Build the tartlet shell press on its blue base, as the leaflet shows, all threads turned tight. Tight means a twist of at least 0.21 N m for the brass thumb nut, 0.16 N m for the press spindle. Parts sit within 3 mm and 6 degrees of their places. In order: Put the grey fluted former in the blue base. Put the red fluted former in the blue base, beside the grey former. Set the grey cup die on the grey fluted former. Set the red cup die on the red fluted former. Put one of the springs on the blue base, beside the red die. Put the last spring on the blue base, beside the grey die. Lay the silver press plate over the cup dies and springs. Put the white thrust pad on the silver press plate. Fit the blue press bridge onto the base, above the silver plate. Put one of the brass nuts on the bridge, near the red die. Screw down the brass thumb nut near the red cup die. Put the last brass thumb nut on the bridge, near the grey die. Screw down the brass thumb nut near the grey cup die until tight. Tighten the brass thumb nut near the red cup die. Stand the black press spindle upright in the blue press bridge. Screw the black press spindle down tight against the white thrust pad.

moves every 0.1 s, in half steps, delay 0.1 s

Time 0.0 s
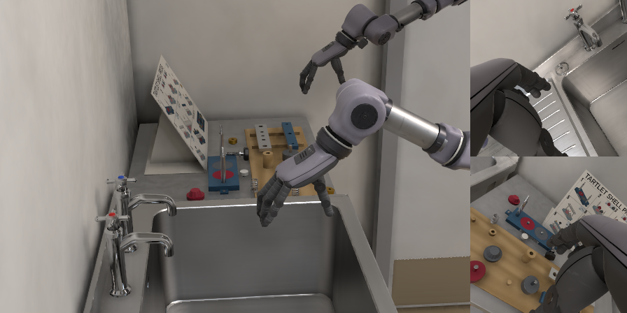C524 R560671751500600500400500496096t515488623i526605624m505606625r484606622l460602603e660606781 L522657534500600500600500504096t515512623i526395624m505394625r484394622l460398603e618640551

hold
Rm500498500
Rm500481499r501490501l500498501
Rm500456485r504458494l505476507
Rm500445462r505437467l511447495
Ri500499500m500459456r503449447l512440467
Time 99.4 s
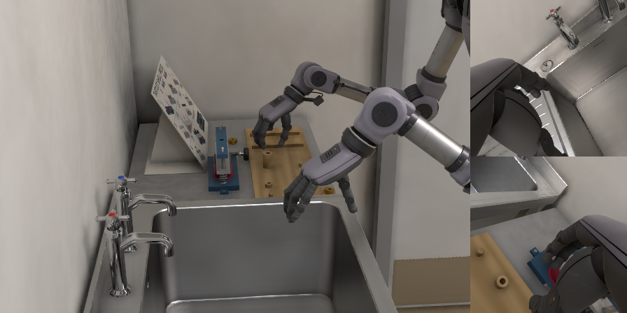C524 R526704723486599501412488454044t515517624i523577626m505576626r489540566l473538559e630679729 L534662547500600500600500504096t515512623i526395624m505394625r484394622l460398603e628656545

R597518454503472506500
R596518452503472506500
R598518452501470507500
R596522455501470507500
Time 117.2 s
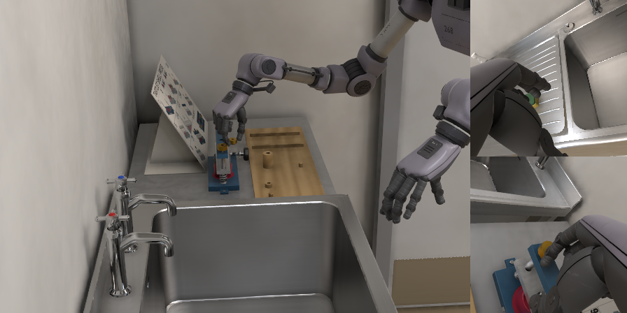C524 R492701729499600498427498432022t515518624i522567625m505544574r489540566l473538559e587669762 L578663548500600500593500537096t515512623i526395624m505394625r484394622l460398603e667656578

R489500466i501510501
R478500477i501512502
R470498490i501512502
R470498504i501508501
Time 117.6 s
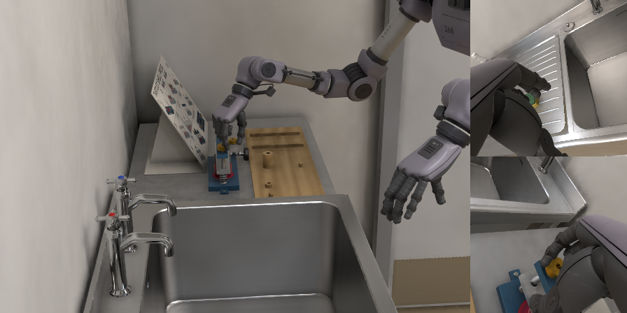C524 R490701723499600498427498431026t515518624i523574626m505544574r489540566l473538559e583668756 L578663548500600500593500538096t515512623i526395624m505394625r484394622l460398603e667656578

R473500512
R480500500i500498500
R486500486i500495499
R492500486
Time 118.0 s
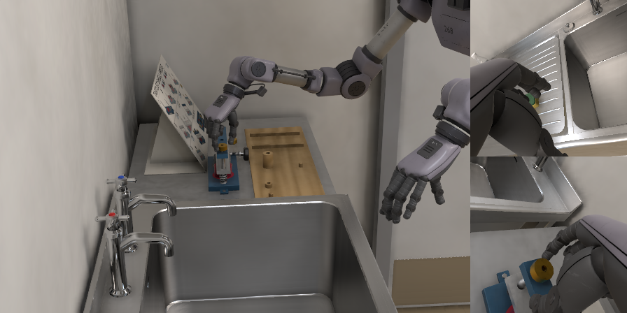C524 R484701723499600498427498432028t515518624i523578626m505544574r489540566l473538559e579666754 L578663548500600500593500538096t515512623i526395624m505394625r484394622l460398603e667656578

hold
R501500501i500499500
hold
R501502501
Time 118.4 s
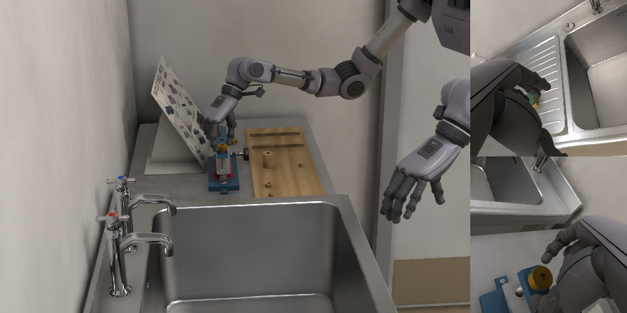C524 R484701722499600498427498432026t515518624i523575625m505544574r489540566l473538559e579666753 L578663548500600500593500538096t515512623i526395624m505394625r484394622l460398603e667656578

R505500511
R511500523
R505500531
R498502532
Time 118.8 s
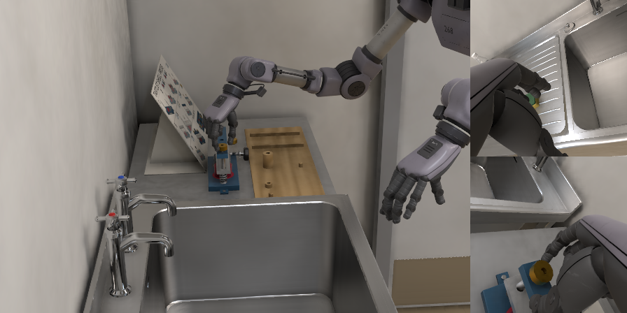C524 R485701725499600498427498432027t515518624i523577626m505544574r489540566l473538559e580666756 L578662548500600500593500538096t515512623i526395624m505394625r484394622l460398603e667656578

R504502535i500494500
R512502533i499492499
R522504523i499490499
R530504510i499490499
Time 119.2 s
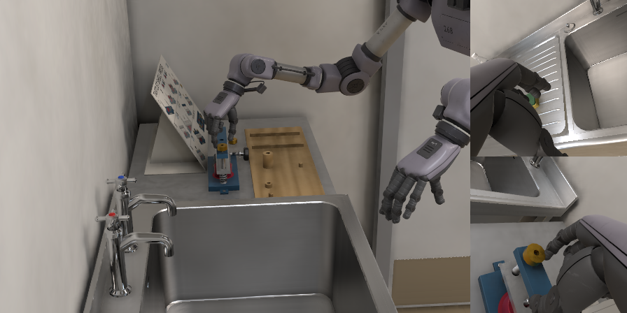C524 R486701732499600498427498432028t515518624i523578626m505544574r489540566l473538559e582666763 L578663548500600500593500537096t515512623i526395624m505394625r484394622l460398603e667656578

R530502496i499493499
R527502482i500497500
R517500472i500502500
R509500466i501505501
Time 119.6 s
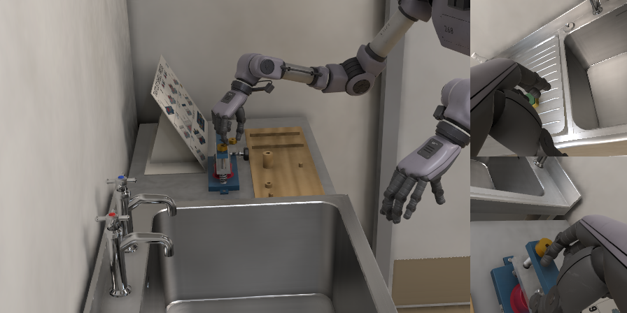C524 R492701731499600499427498432023t515518624i522568625m505544574r489540566l473538559e587668764 L578663548500600500593500537096t515512623i526395624m505394625r484394622l460398603e667656578

R498500466i501507501
R488500467i501509501
R478500477i501510501
R470498490i501510501
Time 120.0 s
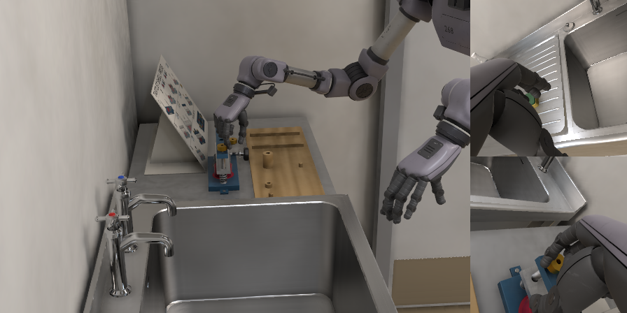C524 R491702724499600498427498431024t515518624i523572625m505544574r489540566l473538559e585669757 L578663548500600500593500538096t515512623i526395624m505394625r484394622l460398603e667656578

R470498504i501507501
R471498516
R483500525i500497500
R491500534i500495500
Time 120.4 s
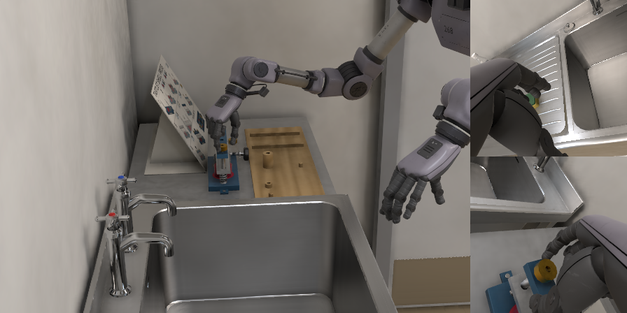C524 R485701725499600498427498432029t515518624i524580626m505544574r489540566l473538559e580666757 L578663548500600500593500538096t515512623i526395624m505394625r484394622l460398603e667656578

R502502534i500494499
R512502533i499492499
R522502523i499490499
R530502510i499490499
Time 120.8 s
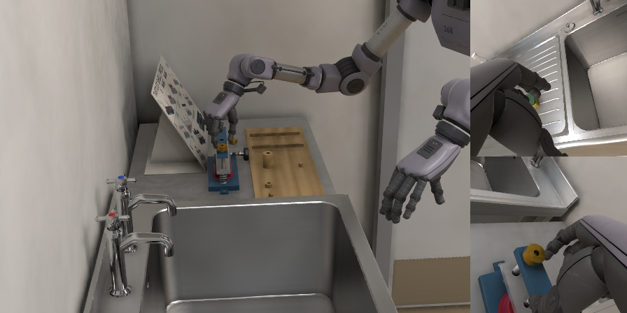C524 R486701732499600498427498432028t515518624i523579626m505544574r489540566l473538559e582666763 L578662548500600500593500537096t515512623i526395624m505394625r484394622l460398603e667656578

R531504495i499492499
R527504482
R517500472i500501500
R509500466
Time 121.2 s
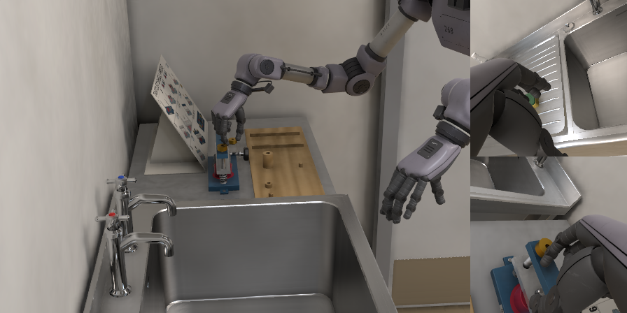C524 R491702731499600498427498432023t515518624i522568625m505544574r489540566l473538559e586668765 L578663548500600500593500538096t515512623i526395624m505394625r484394622l460398603e667656578

R499502465i501506501
R489500469i501509502
R479500478i501511502
R472498488i501511502
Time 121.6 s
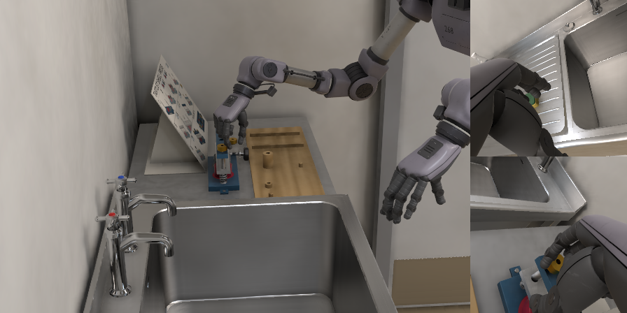C524 R491702724499600498427498431023t515518624i522569625m505544574r489540566l473538559e585669757 L578663548500600500593500538096t515512623i526395624m505394625r484394622l460398603e667656578

R470498504i501509501
R471498516
R481500527i500499500
R490500532i500496499
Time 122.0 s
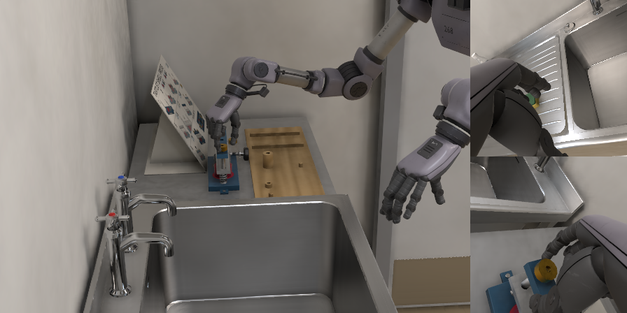C524 R485702725499600498427498431029t515518624i524581626m505544574r489540566l473538559e581666757 L578663548500600500593500538096t515512623i526395624m505394625r484394622l460398603e667656578

R502502534i500494499
R512502533i499492499
R522502523i499490499
R530502510i499489499
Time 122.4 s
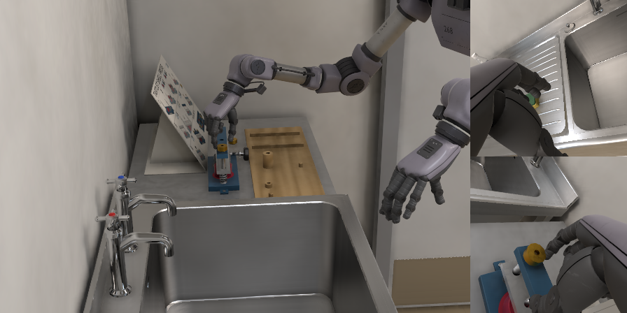C524 R486702732499600498427498432029t515518624i523580626m505544574r489540566l473538559e582666763 L578662548500600500593500538096t515512623i526395624m505394625r484394622l460398603e667656578

R531502495i499492499
R527502482
R517502472i500501500
R509502466i500504501
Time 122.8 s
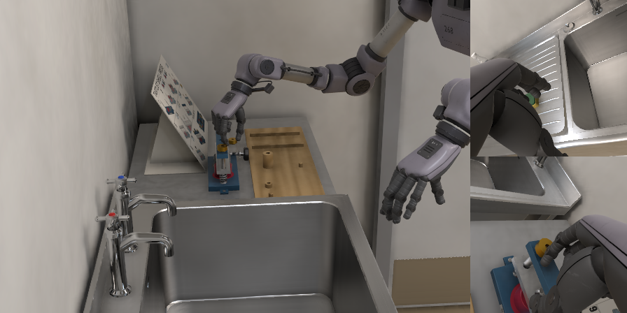C524 R492702731499600499427498432023t515518624i522568624m505544574r489540566l473538559e587668764 L578663548500600500593500537096t515512623i526395624m505394625r484394622l460398603e667656578

R501502463i501507502
R489500466i501510502
R478500477i501511502
R470500490i501510501
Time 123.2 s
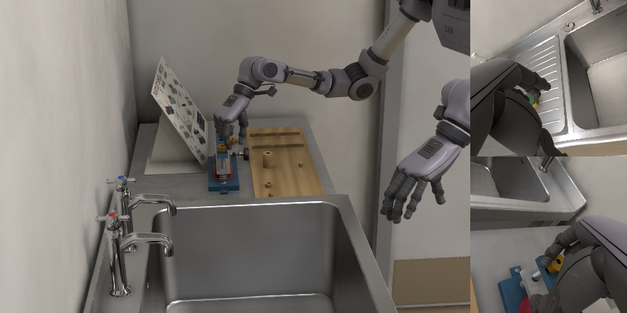C524 R491702724499600498427498431024t515518624i523571625m505544574r489540566l473538559e585669757 L578663548500600500593500538096t515512623i526395624m505394625r484394622l460398603e667656578

R472498505i501507500
R473498512
R480500500i500498500
R486500486i500496500
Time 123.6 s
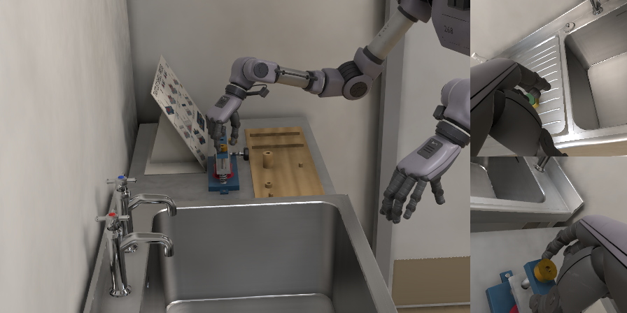C524 R485702724499600498427498432028t515518624i523580626m505544574r489540566l473538559e580667755 L578663548500600500593500538096t515512623i526395624m505394625r484394622l460398603e667656578

R493500484i500496500
R497500494
Ri500498500
hold
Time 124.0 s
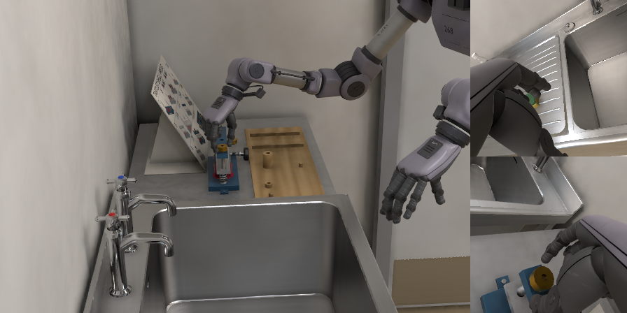C524 R484702722499600498427498432026t515518624i523575626m505544574r489540566l473538559e579666753 L578663548500600500593500538096t515512623i526395624m505394625r484394622l460398603e667656578

R501500501
R505498511
R508498523
R502500531
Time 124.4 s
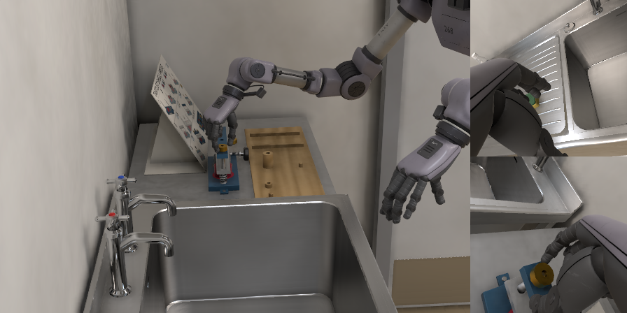C524 R485702724499600498427498432027t515518624i523577626m505544574r489540566l473538559e580666755 L578662548500600500593500538096t515512623i526395624m505394625r484394622l460398603e667656578

R498500535
R504502535
R514502531i499493499
R522502523i499491499
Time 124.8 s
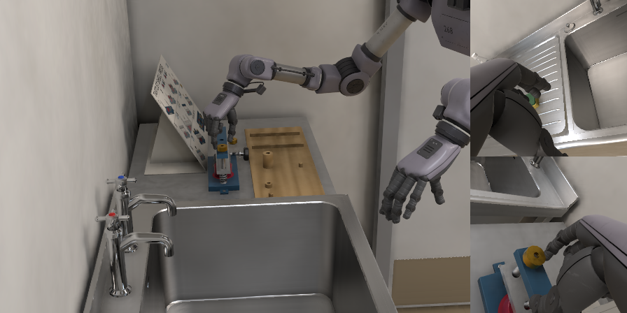C524 R485701731499600498427498432029t515518624i523580626m505544574r489540566l473538559e581666762 L578662548500600500593500538096t515512623i526395624m505394625r484394622l460398603e667656578

R528504509i499491498
R528504495i500493499
R526502483i500498500
R516500473i500502500
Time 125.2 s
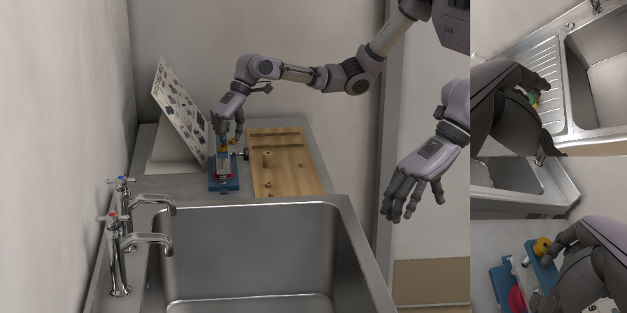C524 R491702732499600498427498432023t515518624i522569625m505544574r489540566l473538559e586668765 L578663548500600500593500537096t515512623i526395624m505394625r484394622l460398603e667656578

R509500466i500504501
R499500465500500500500i501506501
R489500466i501509502
R478500477i501511502
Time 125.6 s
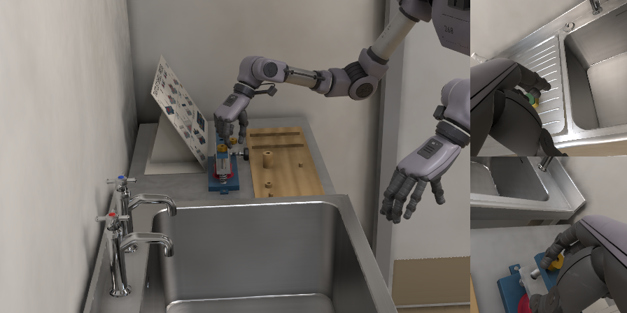C524 R492702725499600498427498432022t515518624i522567624m505544574r489540566l473538559e586669758 L578663548500600500593500538096t515512623i526395624m505394625r484394622l460398603e667656578

R470500490i501512502
R469498505
R471498514
R480500500i500498499
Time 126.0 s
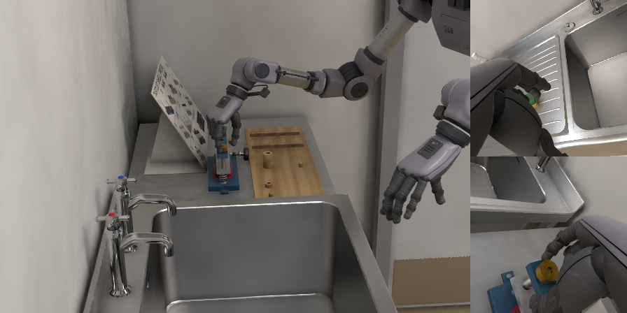C524 R486702724499600498427498432028t515518624i523579626m505544574r489540566l473538559e582668756 L578662548500600500593500538096t515512623i526395624m505394625r484394622l460398603e667656578

R488500484i500496499
R493500484i500496499
Ri500498500
hold
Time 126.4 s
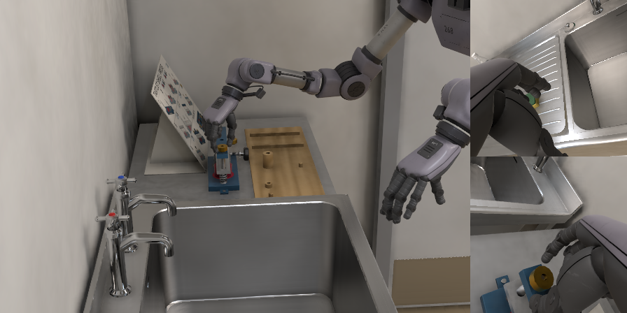C524 R484702722499600498427498432026t515518624i523575625m505544574r489540566l473538559e579666753 L578663548500600500593500538096t515512623i526395624m505394625r484394622l460398603e667656578

hold
R505500511
R511500523
R505502531
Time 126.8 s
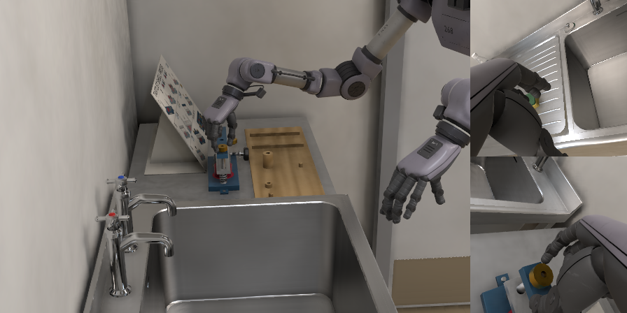C524 R485702724499600499427498432027t515518624i523577626m505544574r489540566l473538559e581667755 L578662548500600500593500538096t515512623i526395624m505394625r484394622l460398603e667656578

R498502532
R502502537i500494500
R514502534
R522502523i499491499
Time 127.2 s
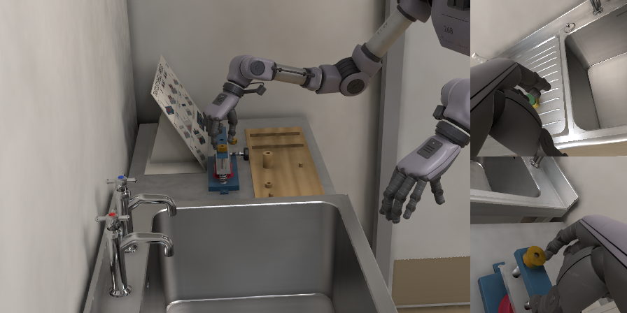C524 R485702732498600499427498432028t515518624i523579626m505544574r489540566l473538559e582666762 L578662548500600500593500538096t515512623i526395624m505394625r484394622l460398603e667656578

R528502509i499491499
R528502495i499493499
R527502482
R519502473i500501500
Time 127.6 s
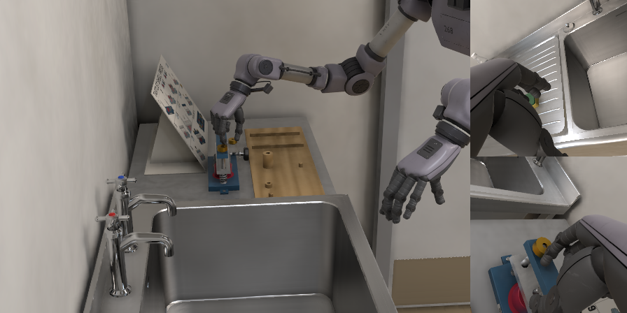C524 R491702731499600499427498432023t515518624i522569625m505544574r489540566l473538559e586668765 L578663548500600500593500537096t515512623i526395624m505394625r484394622l460398603e667656578

R510502468
R498500466i501506501
R486500466i501508501
R477500467i501512502
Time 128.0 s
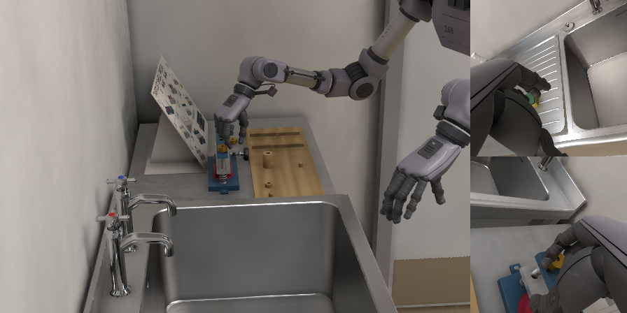C524 R492702725499600499427498432020t515518624i522563624m505544574r489540566l473538559e586669759 L578663548500600500593500537096t515512623i526395624m505394625r484394622l460398603e667656578

R469500471i502516502
R459498492i502520503
R463498514i501505500
R480500511i500498500
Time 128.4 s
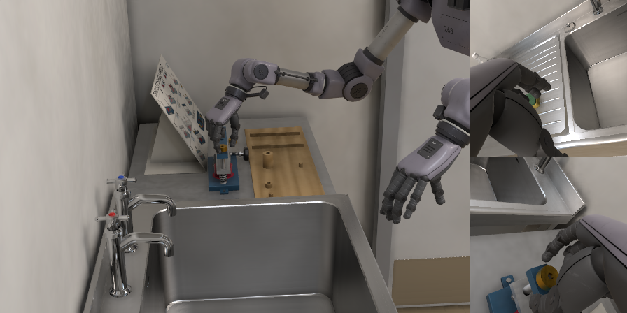C524 R485702723499600498427498432028t515518624i523579626m505544574r489540566l473538559e580667754 L578662548500600500593500538096t515512623i526395624m505394625r484394622l460398603e667656578

R494500494i500495500
hold
hold
hold
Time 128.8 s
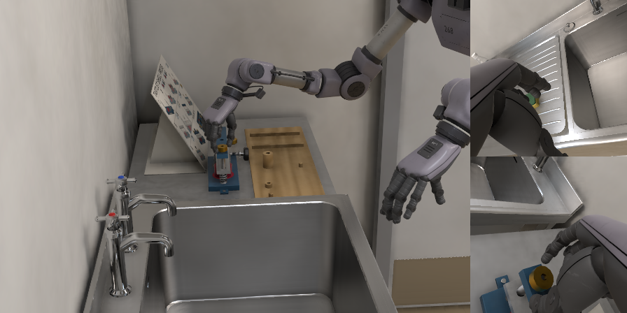C524 R484702722499600499427498432026t515518624i523575626m505544574r489540566l473538559e579666753 L578663548500600500593500538096t515512623i526395624m505394625r484394622l460398603e667656578

hold
Rt500501500i500498500
Rt500504500i500495500
R500500497i500495500
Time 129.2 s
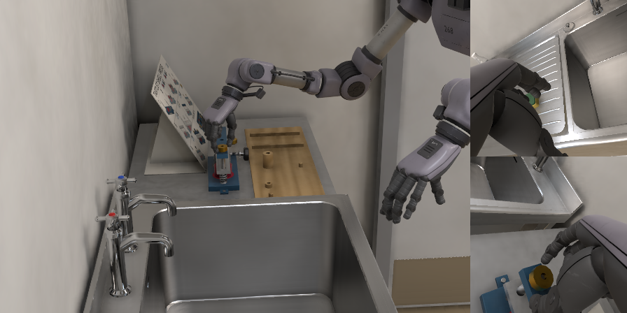C524 R484702722499600499427498432024t515519624i523573626m505544574r489540566l473538559e580666753 L578663548500600500593500538096t515512623i526395624m505394625r484394622l460398603e667656578

Rt500504500i500495500
Rt500504500i500494500
Rt500504500i500494500
Rt500504500i500494500
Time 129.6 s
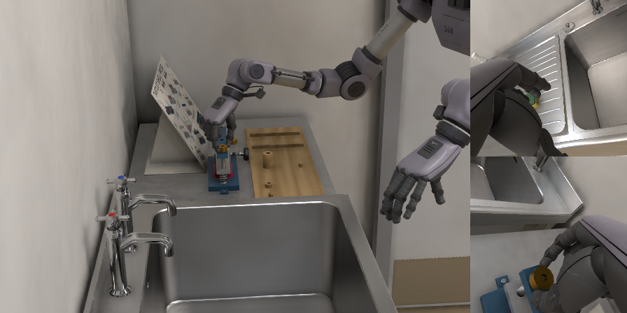C524 R484702722499600498427498432016t515524624i522566626m505544574r489540566l473538559e579666752 L578663548500600500593500538096t515512623i526395624m505394625r484394622l460398603e667656578

Rt500504500i500500499
Rt501513497i499485495m500500499r500500499l500500499
Rt503527491i498472488m500500497r500500497l500500497
Rt505539483i497461479
Rt505539482i497462478m500500497r500500497
Rt506542479i497460475m500500497r500500497l500500498
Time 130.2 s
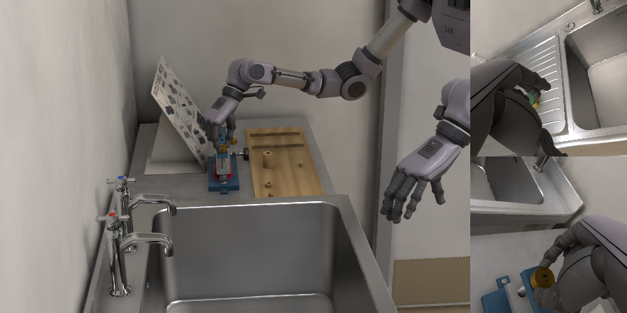C524 R484702722499600498427498432011t514527624i522563625m505544571r489540563l473538556e580666752 L578663548500600500593500538096t515512623i526395624m505394625r484394622l460398603e667656578

Ri497460476m500500497l500500498
Rm500500497r500500497l500500498
Rt507540480m500500497l500501498
Rm500500497r500501497l500501498
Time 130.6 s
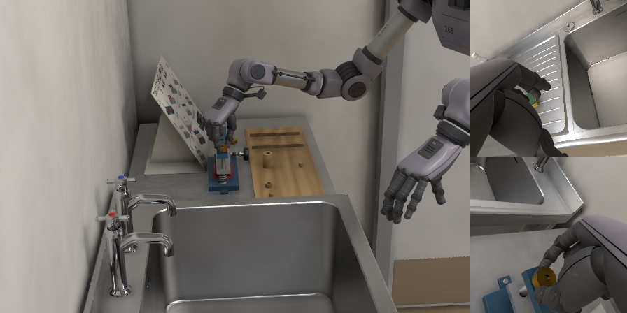C524 R485702721499600498427498432010t514528624i522563625m505544567r489540559l473538554e580667752 L578663548500600500593500538096t515512623i526395624m505394625r484394622l460398603e667656578

hold
R496498504501510501500m500500497r500501498l500501498
R496498504501522501500
R493498504500530503500
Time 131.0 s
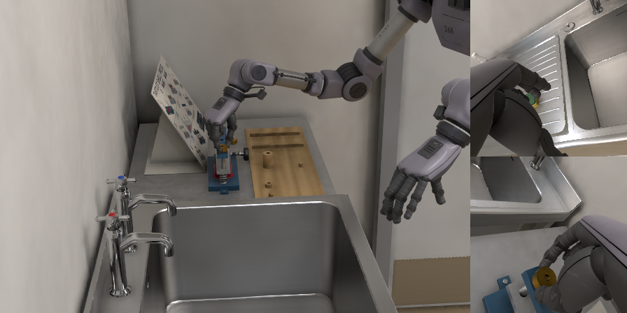C524 R485702721499600498422498438010t512529624i522563625m505544564r488541557l472539552e581668751 L578663548500600500593500538096t515512623i526395624m505394625r484394622l460398603e667656578

R493498504500534500500m500501499r500502499l500501499
R494498506501534501500
R493498507501536501500
R491498508501536501500t513539480
